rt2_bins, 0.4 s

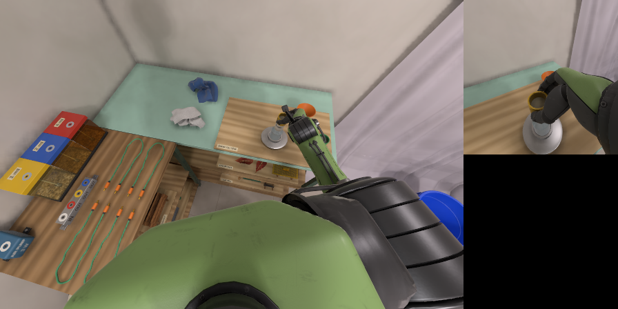R 485 -331 180, 55 23 -80, 38 -92 0, 41, tips 16 19 124, 23 75 125, 6 75 125, -10 42 56. Base. Camera 110 -14 719, 43 -10 -90, -22 -98 0

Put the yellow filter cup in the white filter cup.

0 128 128 128 128 128 128 122 128 113 130 129 137 129 128 137 129 128 128 128 128 128 128
